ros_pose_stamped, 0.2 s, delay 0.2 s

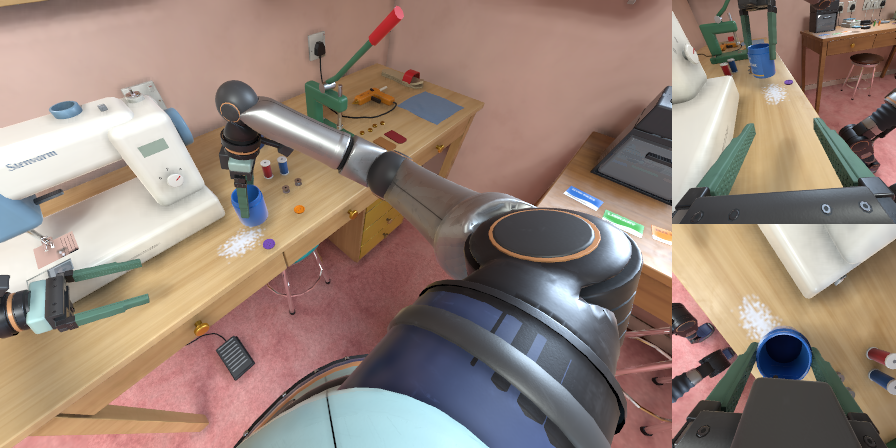R 534 -189 856, 13 15 -98, 77 -64 0, 68. L 525 73 823, -16 -92 -36, -99 17 -1, 80. Camera 95 -52 1283, 45 -43 -78, -69 -72 0
right_pose: {position: {x: 0.5337, y: -0.1888, z: 0.8557}, orientation: {x: -0.901, y: -0.422, z: -0.089, w: 0.040}}
right_gripper: {position: 0.0676}
left_pose: {position: {x: 0.5248, y: 0.0734, z: 0.8231}, orientation: {x: 0.530, y: -0.632, z: 0.366, w: 0.431}}
left_gripper: {position: 0.0800}

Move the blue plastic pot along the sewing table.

right_pose: {position: {x: 0.4814, y: -0.0907, z: 0.8583}, orientation: {x: -0.880, y: -0.465, z: -0.085, w: 0.048}}
right_gripper: {position: 0.0577}
left_pose: {position: {x: 0.5249, y: 0.0734, z: 0.8230}, orientation: {x: 0.530, y: -0.632, z: 0.366, w: 0.431}}
